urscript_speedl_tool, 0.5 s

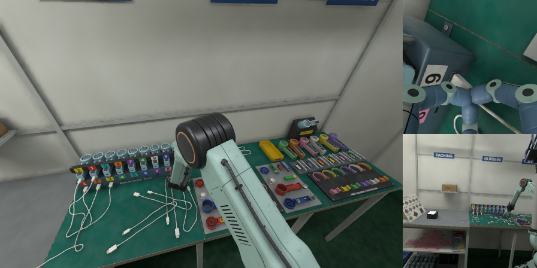R -119 700 564, -11 72 69, 9 69 -71, 0, tips 0 -6 131, 8 4 133, -8 5 133. Base. Camera 731, 0 59 81, 100 0 0

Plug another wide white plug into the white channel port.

speedl(in_tool([-0.002, -0.016, 0.014, 0.00, 0.00, 0.00]), a=5)
rq_move(255)
set_thumb([0.000, 0.008, -0.004])
set_index([-0.008, -0.005, -0.008])
set_middle([0.010, -0.005, -0.008])
set_base([0.000, 0.000, 0.000])
